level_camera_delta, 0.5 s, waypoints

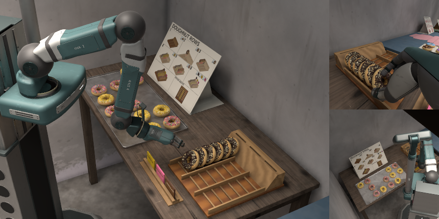R 54 1015 1237, 53 74 41, 75 -18 -64, 20, tips 15 22 124, 15 72 126, 6 43 74. Base. Camera 1903, 1 57 82, 100 -1 0

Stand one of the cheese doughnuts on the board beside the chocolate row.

R433504611467447522499t500501500i500500500m500500500 B500500500
